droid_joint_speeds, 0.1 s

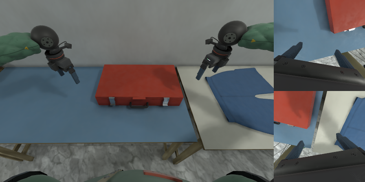R joints 116 70 -120 127 -88 80 26, 604 -366 270, 2 0 -100, 47 -88 1, 110. L joints 79 72 -80 128 -92 92 25, 592 354 256, -1 -1 -100, -50 -86 1, 110. Torso joints 716. Base. Head 0 50. Camera 137 0 690, 64 0 -77, 0 -100 0

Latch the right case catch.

done
